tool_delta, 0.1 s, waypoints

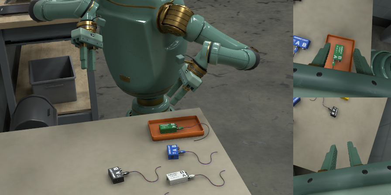R -226 655 1516, 2 76 -64, -57 -52 -64, 26. L 57 800 1543, -65 75 -9, -14 0 99, 54. Camera 939, -2 46 89, 100 4 0

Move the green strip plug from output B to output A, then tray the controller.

done
